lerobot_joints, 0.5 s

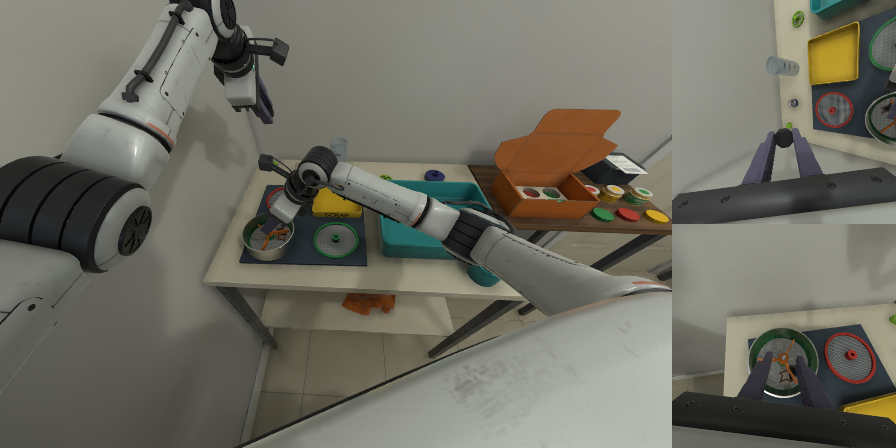R joints 54 20 -56 87 -126 69 0, 582 9 98, 36 46 -81, 78 -62 0, 42. L joints 86 -16 -28 32 22 -76 104, 742 -51 318, 60 -22 -77, -74 21 -63, 30. Torso joints 387. Camera 144 -25 553, 62 -21 -75, -32 -95 0
{"right_j1.pos": 53.6, "right_j2.pos": 19.8, "right_j3.pos": -56.2, "right_j4.pos": 87.0, "right_j5.pos": -126.5, "right_j6.pos": 69.0, "right_j7.pos": 0.4, "right_grip.pos": 33, "left_j1.pos": 86.1, "left_j2.pos": -16.3, "left_j3.pos": -28.3, "left_j4.pos": 32.2, "left_j5.pos": 22.4, "left_j6.pos": -75.9, "left_j7.pos": 104.4, "left_grip.pos": 23, "t1.pos": 387.0}

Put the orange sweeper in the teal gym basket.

{"right_j1.pos": 53.2, "right_j2.pos": 17.4, "right_j3.pos": -57.3, "right_j4.pos": 82.5, "right_j5.pos": -127.4, "right_j6.pos": 66.2, "right_j7.pos": -1.2, "right_grip.pos": 33, "left_j1.pos": 86.1, "left_j2.pos": -16.3, "left_j3.pos": -28.3, "left_j4.pos": 32.2, "left_j5.pos": 22.4, "left_j6.pos": -76.0, "left_j7.pos": 104.4, "left_grip.pos": 0, "t1.pos": 387.0}
